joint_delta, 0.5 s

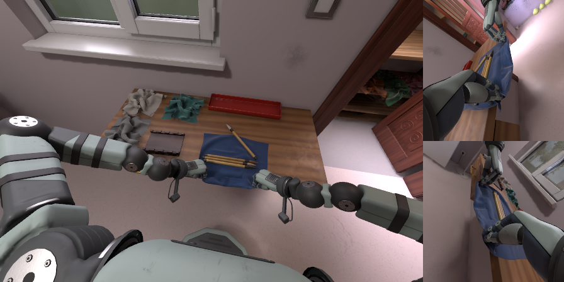R joints 85 68 64 136 18 22 -101, 362 -117 814, 9 15 -98, 57 81 18, 0, tips 12 35 106, 18 43 106, 2 40 106, -10 39 102. L joints 99 56 45 136 7 28 -95, 363 93 811, 10 -14 -99, -57 80 -17, 0, tips 13 -36 105, 19 -45 106, 2 -40 106, -10 -38 102. Torso joints 688. Base. Head 10 55. Camera 125 12 1410, 56 10 -82, 17 -98 0

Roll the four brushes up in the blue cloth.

R478495489485471501471504t501493498i500509500m501513500r499515501 L472496493483471500470503t500507498i498492499m501487500r499485500 B500500500
